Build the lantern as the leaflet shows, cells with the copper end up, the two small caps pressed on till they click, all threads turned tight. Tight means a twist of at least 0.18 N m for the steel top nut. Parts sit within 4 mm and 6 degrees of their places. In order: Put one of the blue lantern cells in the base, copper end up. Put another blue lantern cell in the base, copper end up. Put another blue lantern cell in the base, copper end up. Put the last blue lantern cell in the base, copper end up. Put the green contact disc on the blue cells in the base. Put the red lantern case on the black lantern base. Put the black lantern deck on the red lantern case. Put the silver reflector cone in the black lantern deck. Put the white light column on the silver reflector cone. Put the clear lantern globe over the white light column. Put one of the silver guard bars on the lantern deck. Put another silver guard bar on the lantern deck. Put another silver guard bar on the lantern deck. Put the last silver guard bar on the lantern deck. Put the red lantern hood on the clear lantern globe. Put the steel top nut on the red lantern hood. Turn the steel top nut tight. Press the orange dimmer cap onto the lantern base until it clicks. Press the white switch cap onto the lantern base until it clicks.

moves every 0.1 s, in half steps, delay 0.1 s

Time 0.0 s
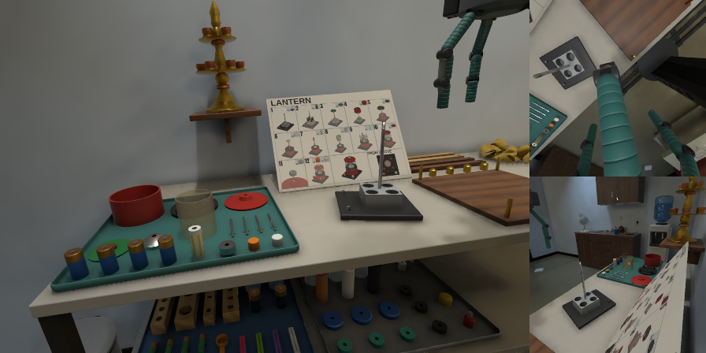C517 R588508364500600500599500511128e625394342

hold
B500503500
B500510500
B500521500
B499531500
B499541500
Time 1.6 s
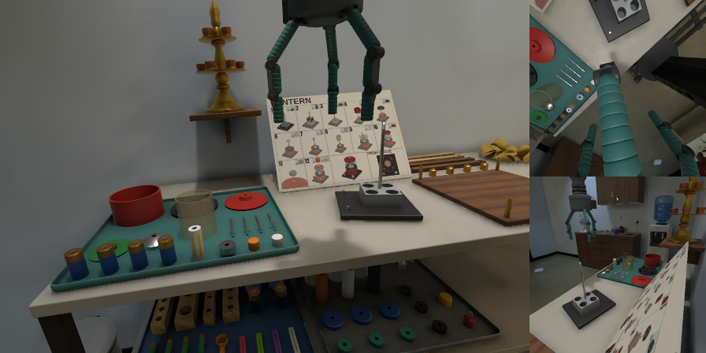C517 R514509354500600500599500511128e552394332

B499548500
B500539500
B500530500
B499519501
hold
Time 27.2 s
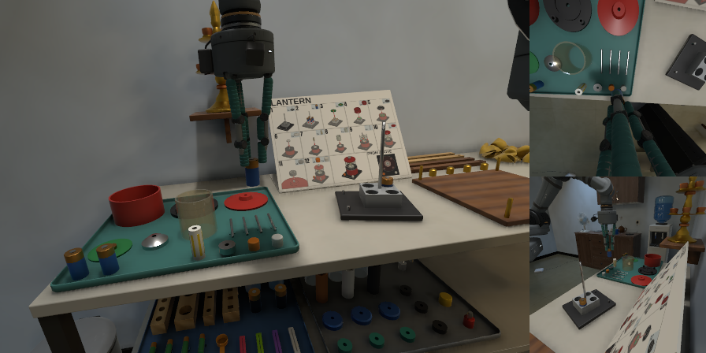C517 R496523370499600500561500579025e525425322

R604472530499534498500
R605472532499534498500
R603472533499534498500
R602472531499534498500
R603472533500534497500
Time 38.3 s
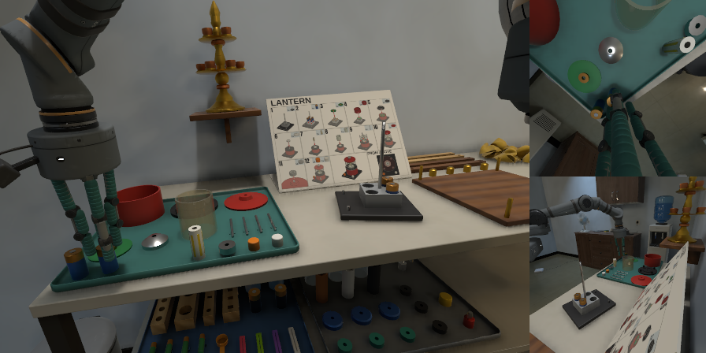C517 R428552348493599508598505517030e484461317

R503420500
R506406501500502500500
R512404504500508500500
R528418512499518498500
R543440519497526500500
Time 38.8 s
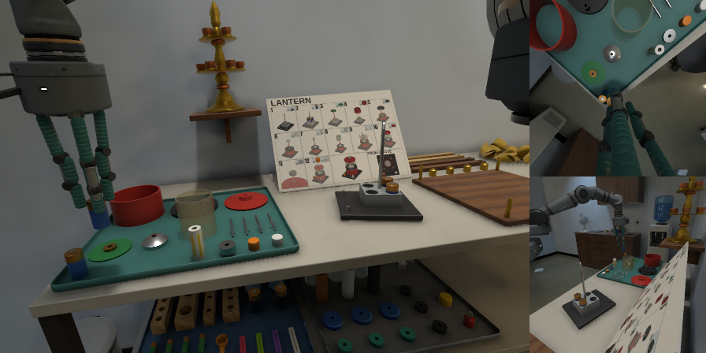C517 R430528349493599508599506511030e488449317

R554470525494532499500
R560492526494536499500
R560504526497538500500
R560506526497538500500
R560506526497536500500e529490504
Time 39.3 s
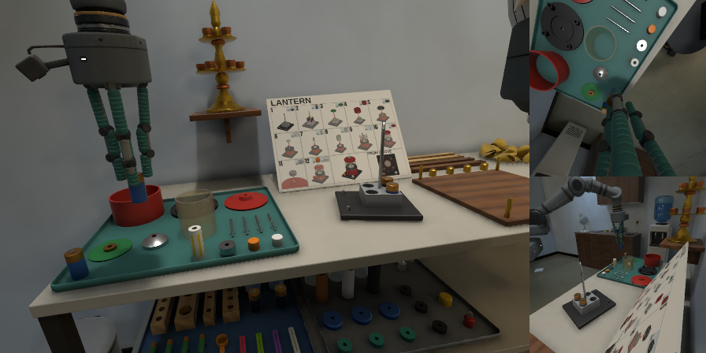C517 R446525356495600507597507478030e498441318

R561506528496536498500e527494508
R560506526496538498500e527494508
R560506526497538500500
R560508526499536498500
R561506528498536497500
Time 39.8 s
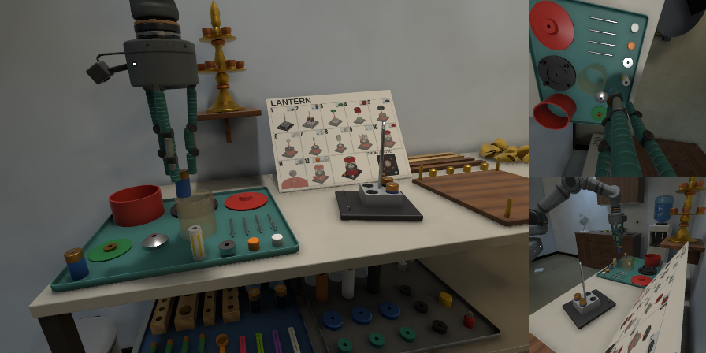C517 R462527364497600505584505445030e506439320

R560506526496538498500
R560506526497538500500
R560506526499536498500
R560506526499536498500
R559506529499538498500
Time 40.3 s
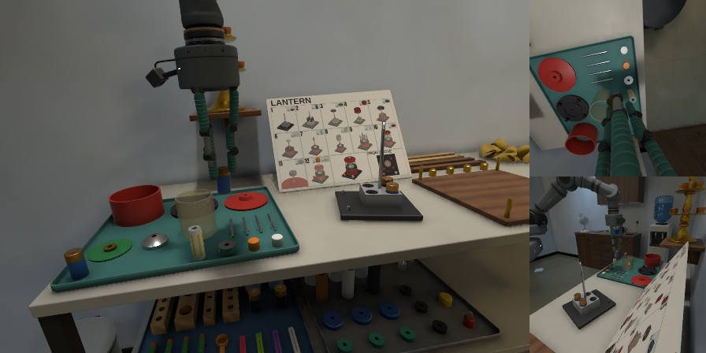C517 R479529371499600503560503420030e513437323

R559506529499538498500
R560506526498536497500
R560506526498536497500
R561506528499538498500
R561506528499538498500
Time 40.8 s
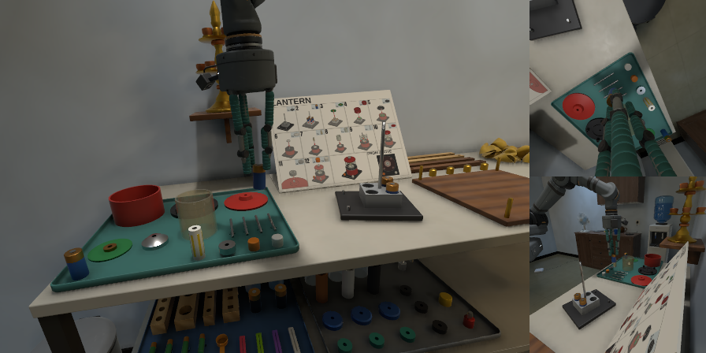C517 R496531380501600501524501403030e520436328

R560506526499536498500
R559506525499536498500
R560506526499538496500
R561506528499538496500
R558506528499536498500
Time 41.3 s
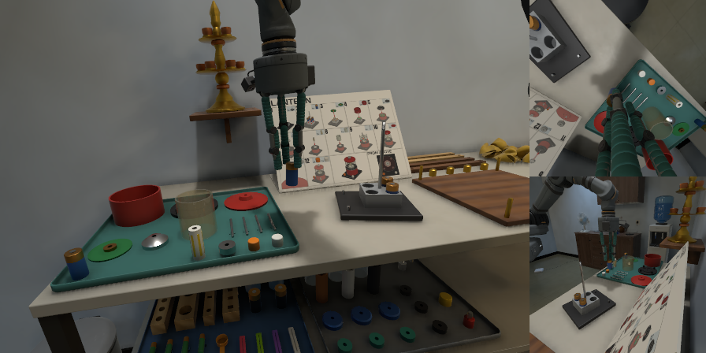C517 R511532386504600500493500400030e527437334

R558506528500536497500
R558504528500536497500e524514520
R560504526500538497500
R560506526500538497500
R559506529500536497500
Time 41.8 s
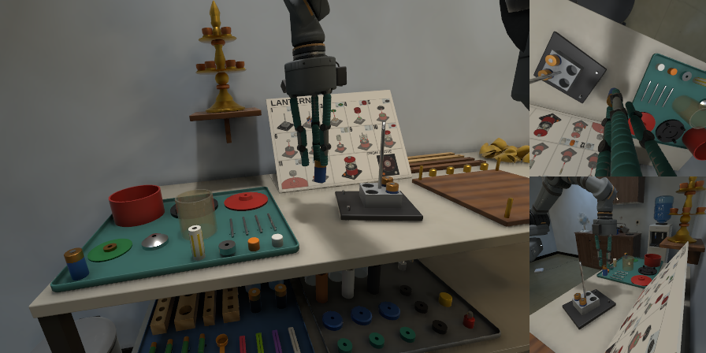C517 R527534393505600498459500409030e534439340

R559506529500536497500
R561506528502536496500
R560506526502536496500
R560506526502538496500
R558506528500538497500
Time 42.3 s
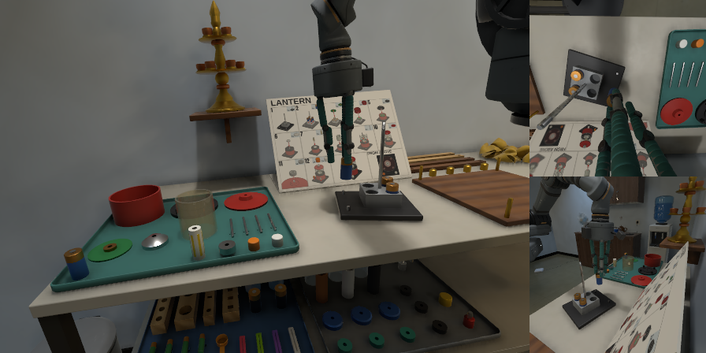C517 R544536401507600497430503429030e541441347

R558506528500536497500
R550508523502530496500
R540512519502524496500
R524518510500516497500
R511522505
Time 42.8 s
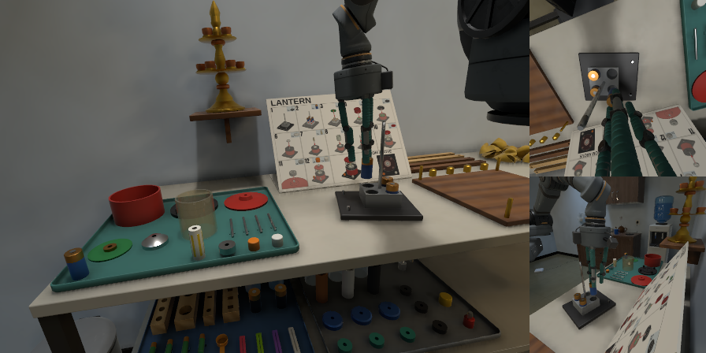C517 R556539406508600495414505449030e547445354

R502514503
R500504500
hold
hold
R500504497
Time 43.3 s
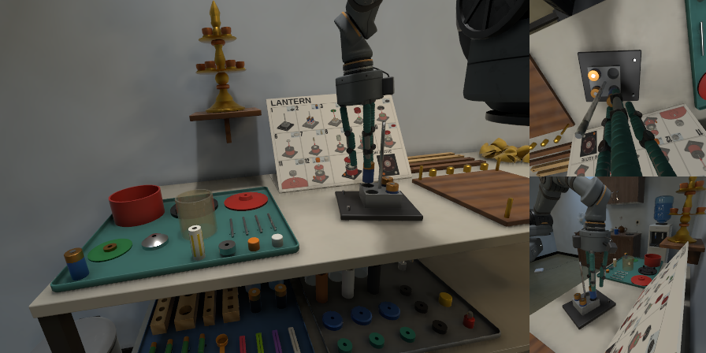C517 R556541407509600496414505449030e547446354

R499510496
R500512497
R502512499
R500510500501502502500
R500508500
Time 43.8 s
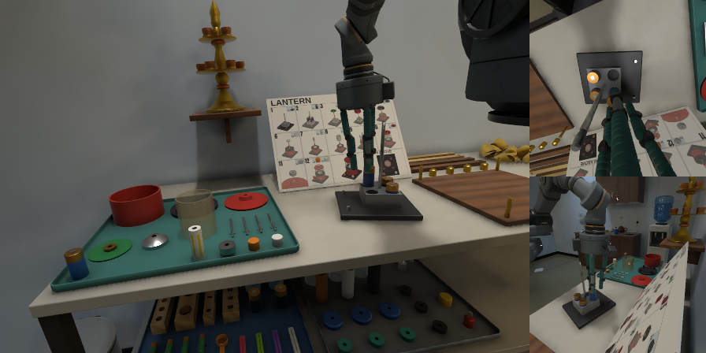C517 R556544406508600496414505450030e547447354

R500504500
R500502500
hold
hold
R500508500
R500516500
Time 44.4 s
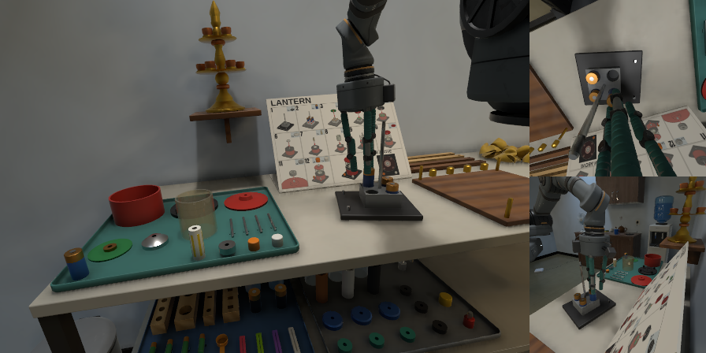C517 R556546406508600496414505450030e548448355

R500522500
R500522500
R500518500
R500512500
hold
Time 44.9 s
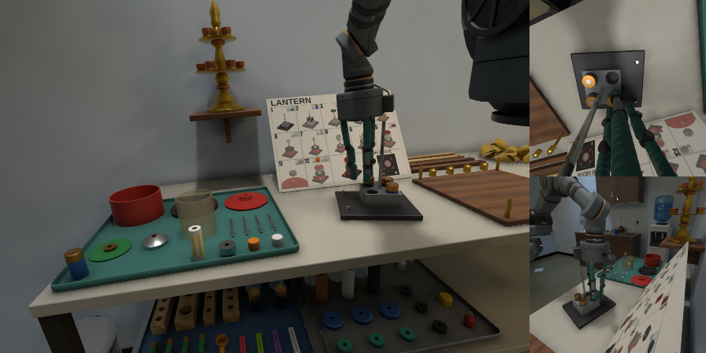C517 R556550406508600496414505450030e548451356

hold
hold
R500500500500500500510
R500500500500500500508
hold
R500500500
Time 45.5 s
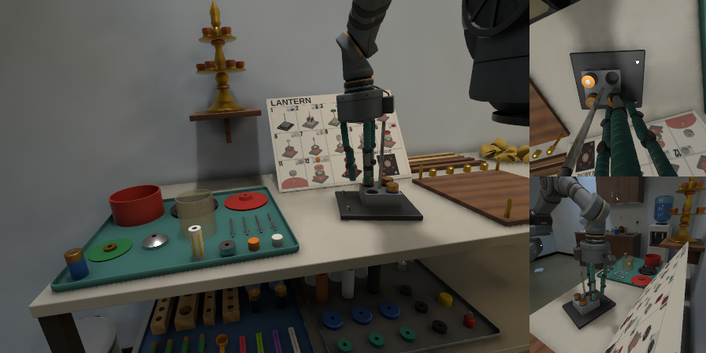C517 R556550406508600496414505450039e548451356

hold
hold
R499488498
R493474497500498500503
R479464490500496500500
R457466481501494502500
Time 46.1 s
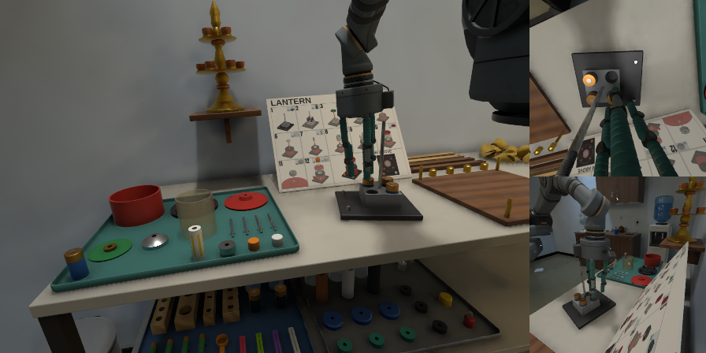C517 R554546405508600496414505449042e547448354

R431476470501490502500
R413488463502488503500
R403496458501486504500e458494454
R401496457501486504500
R401496457502486503500
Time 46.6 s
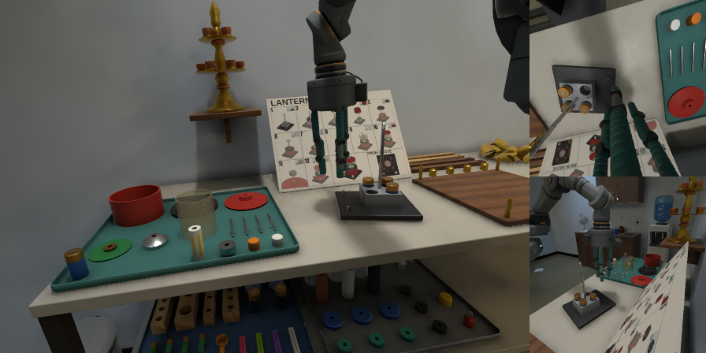C517 R531542396505600499420503440042e536444343

R400496458503486505500
R400498458503486505500
R400496458503486505500
R400496458503484505500
R400496458502484503500
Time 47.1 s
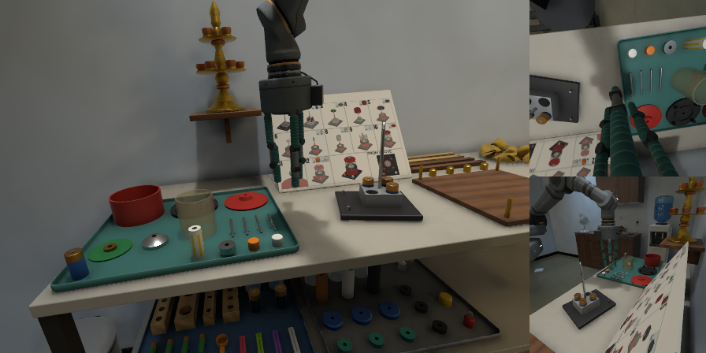C517 R504541384501600503430503429042e524443332

R401496457502486503500
R400496458503486505500
R400496458503486505500
R400498458503486505500e457518469
R400498458503486505500
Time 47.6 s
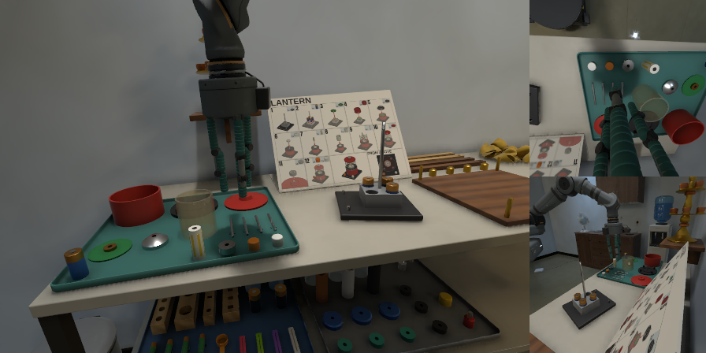C517 R477540372498600506439503420042e512445324

R401496457503486505500
R401496459505486504500
R401496459505486504500
R400496458503486505500
R400496458503486505500
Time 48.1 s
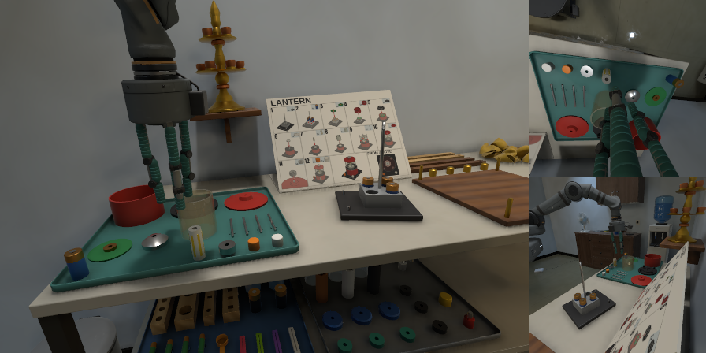C517 R447539359494599509451505413042e498450317

R401496459505484504500
R400496458506484505500
R401498459506486505500
R407500460503488505500
R423514471502490503500
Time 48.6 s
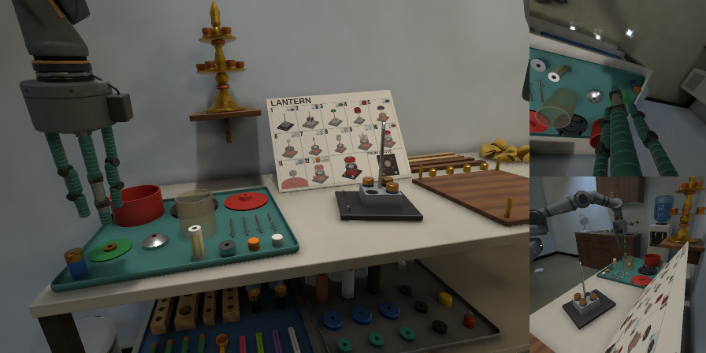C517 R424538349491599513462508408042e484460314

R445528480502492503500
R469534490
R486528498
R496516501500498503500
R498506501
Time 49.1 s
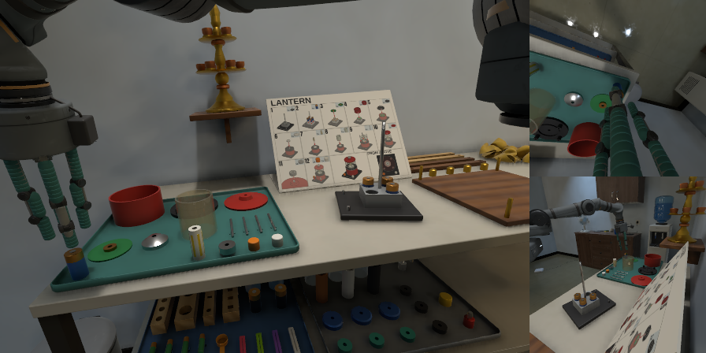C517 R416545346489599513466509407042e479468315

hold
hold
R500512500
R499524498
R498532497
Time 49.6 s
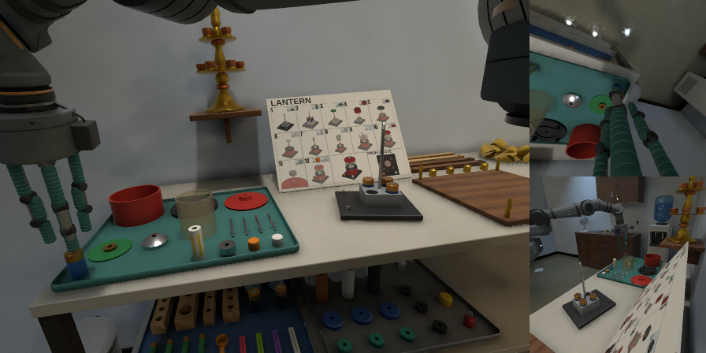C517 R416548346489599513466508406042e479469315

R496534498
R497530500
R500526500
R500514500
hold
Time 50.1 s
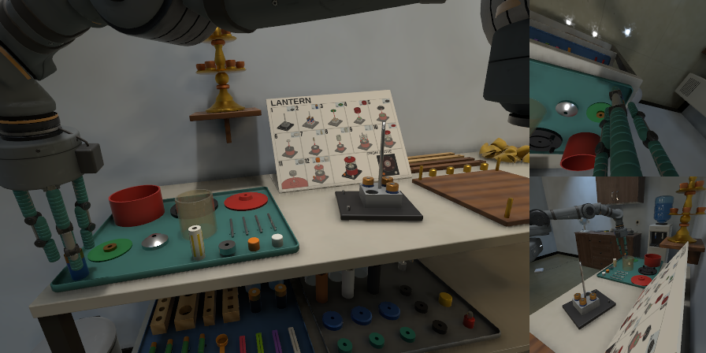C517 R415555346489599513466509406042e478474314

hold
R501500502500500500482
hold
R500500500
hold
hold
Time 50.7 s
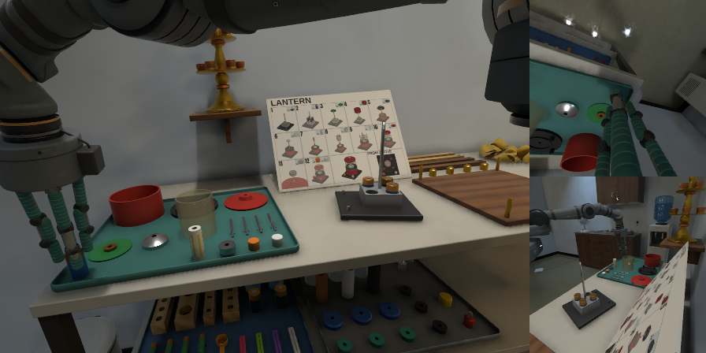C517 R416555346489598513466509406031e478473314

hold
hold
hold
R500486500
R502470499
R508444501500502500500
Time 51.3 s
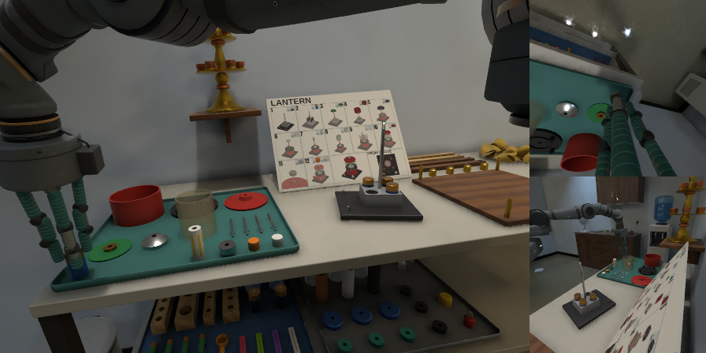C517 R415553346489598513466509406030e479472314

R519426506500504500500
R545424512499508498500
R568438521499512498500
R589460526499514498500e556442485
R601482529500516497500
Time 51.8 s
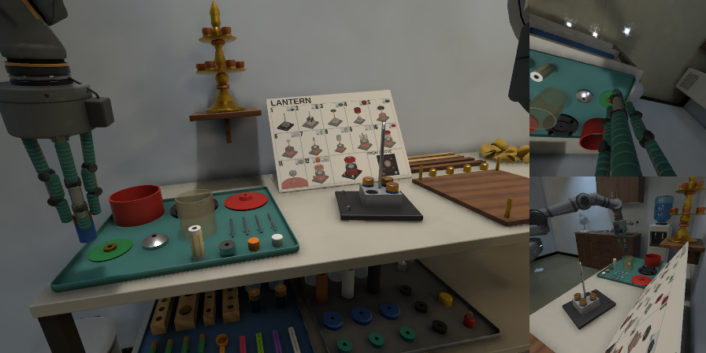C517 R429535350489598513458507409030e489455312

R607494530500518497500
R608500532499518496500
R609500534499518496500
R606500533498520497500
R608500532499520498500
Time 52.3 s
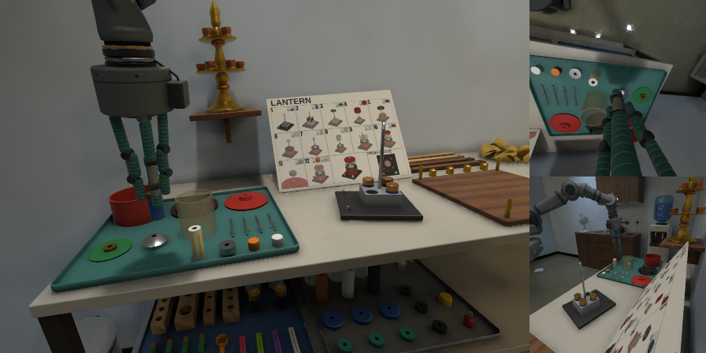C517 R455534358491599514445507417030e506445310

R608502532500518497500
R606500533500518497500
R606500533498518497500
R605500532498518497500
R606500533500518497500e553488507
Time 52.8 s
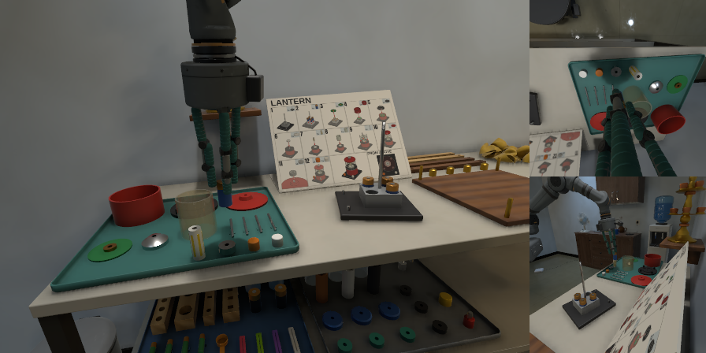C517 R483534367494599515432507427030e521438312

R605498532500518497500
R605498532499518498500
R604500534499518498500
R604500534502518499500
R605498532502518499500
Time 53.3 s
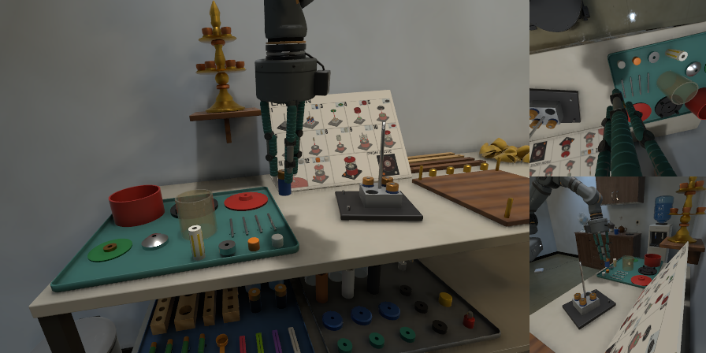C517 R512534376497599515421507440030e535434315

R605498532502518499500
R604500534499518498500
R604500534499518498500
R603500533502518499500
R599502531502516499500
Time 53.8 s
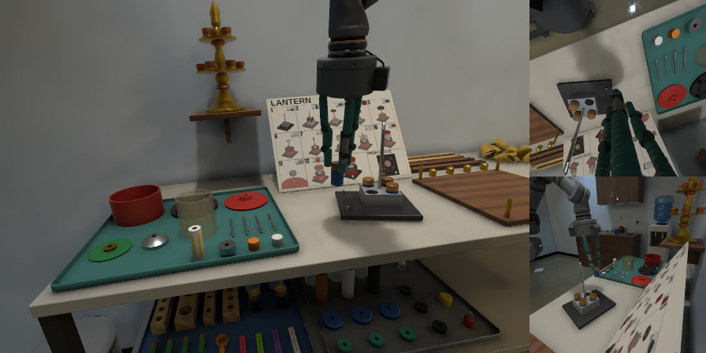C517 R540534385500599516412508454030e547433321

R580514524502514499500e526500531
R557528519502510499500e517504532
R528534512502506499500
R511528502
R502516499
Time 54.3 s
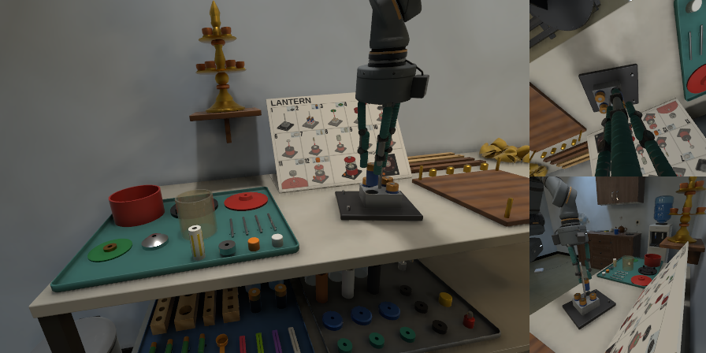C517 R556540390502599517408508462030e552435328

hold
hold
hold
R501502502
R502506506498500501500
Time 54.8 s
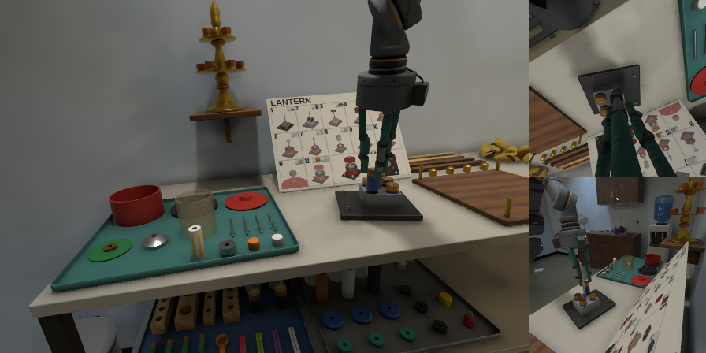C517 R557541390502599517408508462030e552436328

R502510506
R500512503
R500512500
R499508498
R500504500
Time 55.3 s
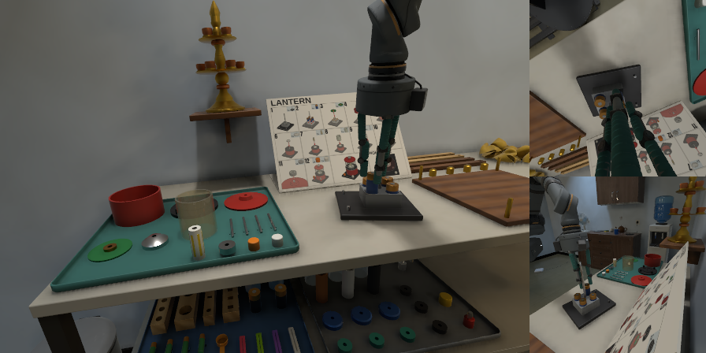C517 R556544391502599516408508462030e552437330

hold
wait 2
R500508500
R500516500
R500522500
R500524500
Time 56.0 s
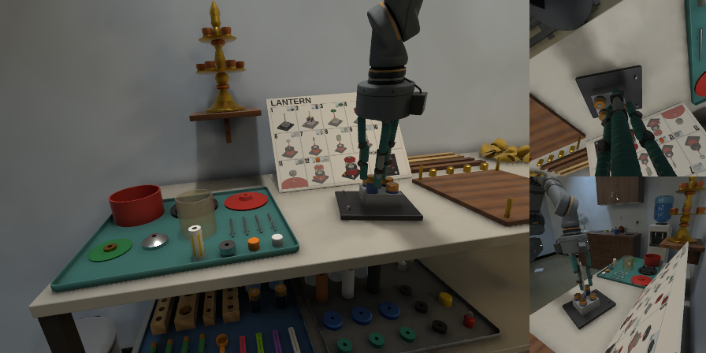C517 R557547391502599516408508462030e552439331

R500518500
R500512500
hold
R499502498
hold
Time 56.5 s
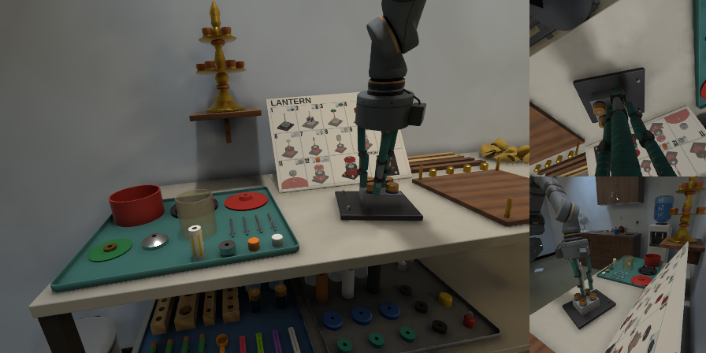C517 R556551391502599516408508462030e552440332

hold
R500500500500500500510
R500500500500500500508
hold
hold
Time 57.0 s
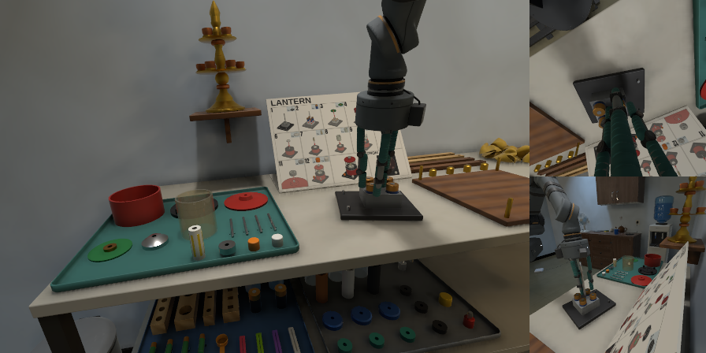C517 R556551391502599516408508462039e552440332

hold
hold
R500488500
R494474499
R478464496500498500500
R457464494498494501500
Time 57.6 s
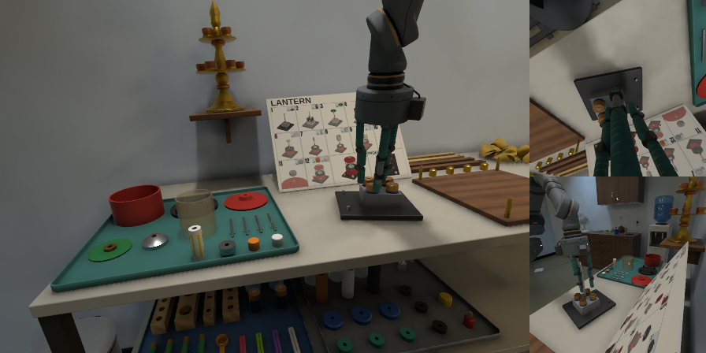C517 R555546391501599516408508462039e551438330

R429474489497490502500
R408486486497490502500
R395494483498488504500
R393494482496488505500
R394494484496488505500e458512488
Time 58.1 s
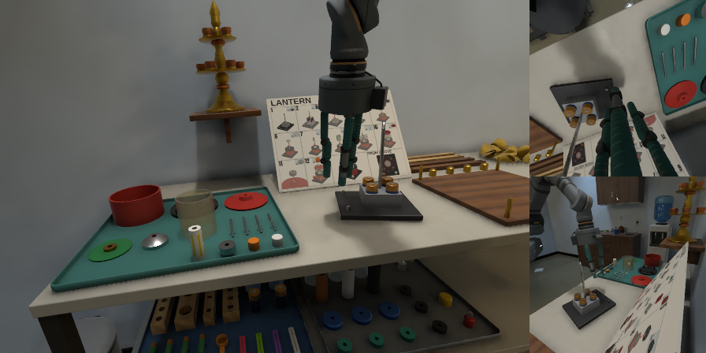C517 R530541387497599514412504453039e540436327

R394494484496488505500
R393494482497486507500
R394494484499486506500
R394494484499488506500
R394494484499488506500
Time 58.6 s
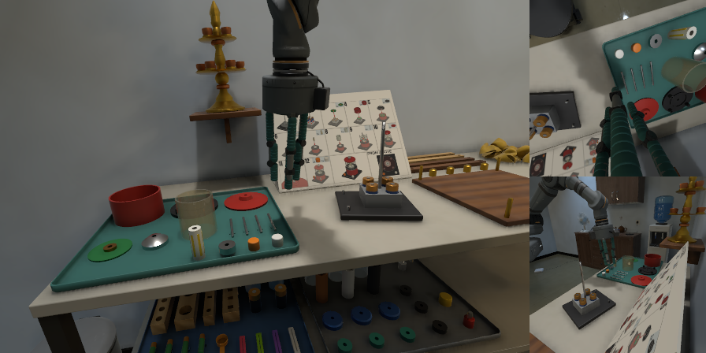C517 R501540382492599511418500443039e527439325

R394494484497488507500
R394494484497488507500
R394494484500488507500
R394494484500488507500
R394492484500486507500
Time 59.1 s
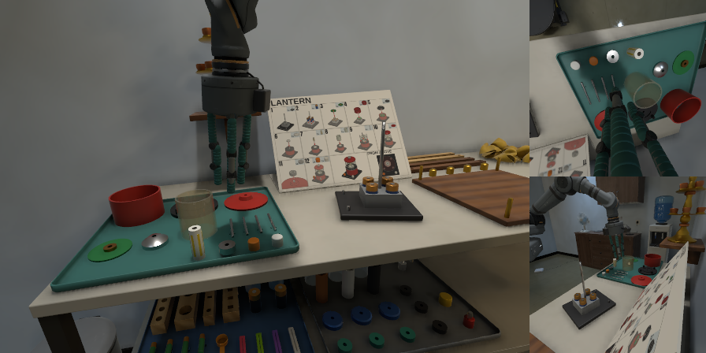C517 R472538377487599508425496434039e514444326

R394494484497486507500
R394494484497488507500
R394494484500488507500
R392494485501488509500
R392494485499488508500
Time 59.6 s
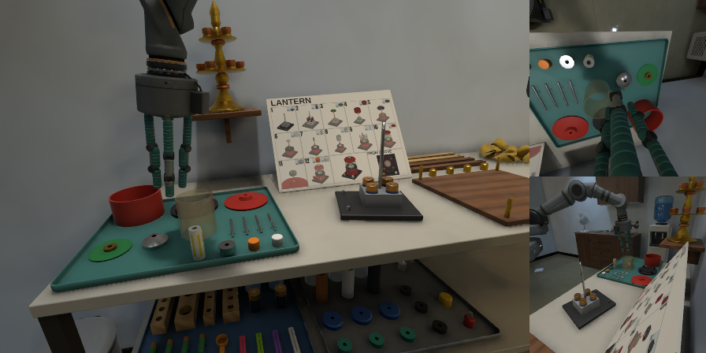C517 R441536372481598505435491425039e499451329

R393498487499488508500
R396506487500488507500
R408526486500488507500
R423548491500490507500
R447568498
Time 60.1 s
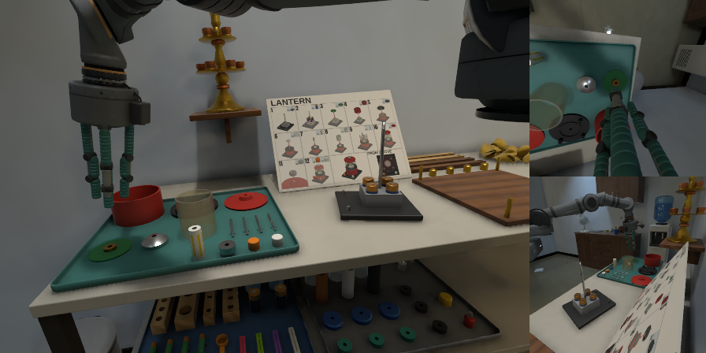C517 R418541368478597502442489419039e485468336

R468574500499498506500
R485560503
R492538503
R498518504
R500506503501500502500
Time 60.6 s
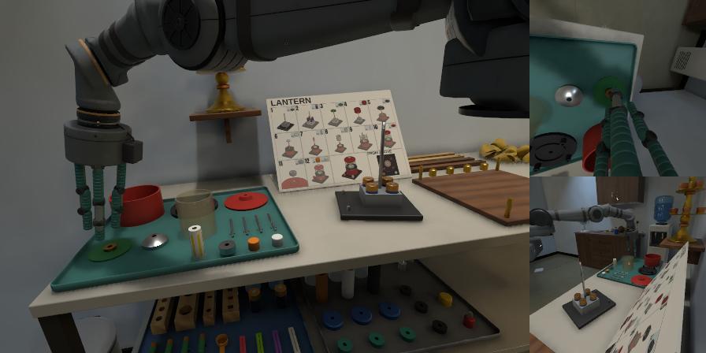C517 R414555368476597502443487418039e483478337

hold
hold
R497508500
R497518500
R497528500
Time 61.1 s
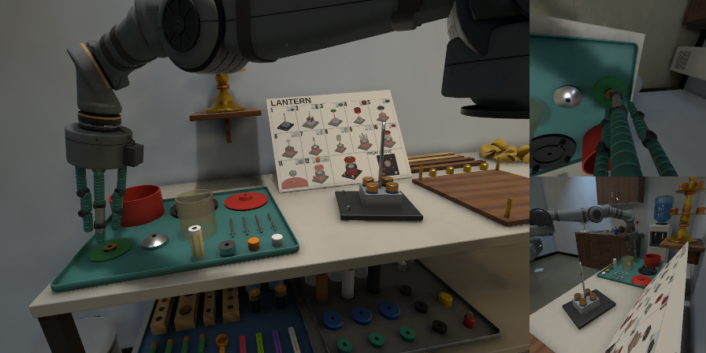C517 R414557368475597502444487418039e483480337

R499530498
R499526498
R500522500
R498512501
hold
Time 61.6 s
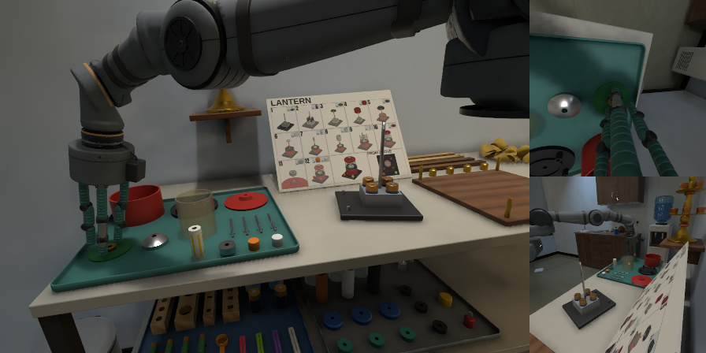C517 R414563368475597502444487418039e483484337

hold
hold
R500500500500500500483
hold
hold
hold
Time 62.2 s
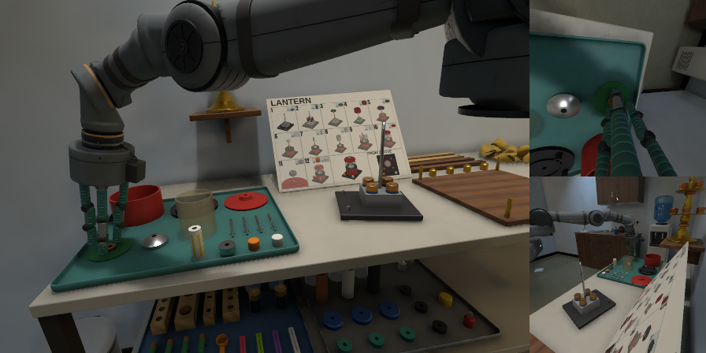C517 R414563368475597502444487418029e483484338

hold
hold
R500500500500500500493
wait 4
R500488500
R502472499
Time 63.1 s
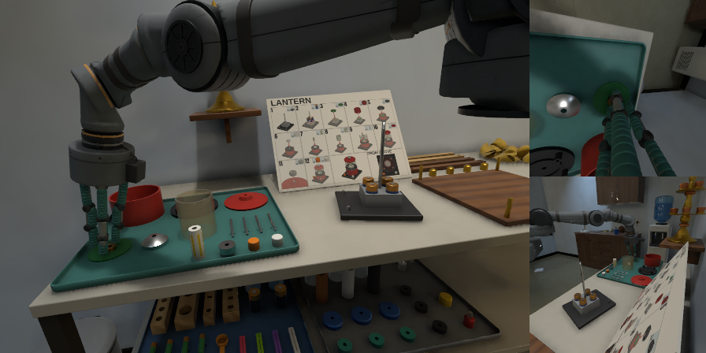C517 R414562368475597502444487418028e483483338

R503446498
R507424500
R522412504
R542410507e525422483
R565422509e541422474
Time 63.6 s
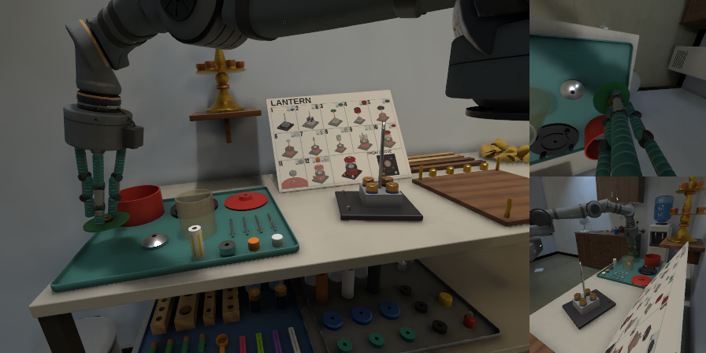C517 R418542369474597502444487418028e486467335

R585442509
R598462515
R603474518499502496500
R606480519
R605480517499500496500
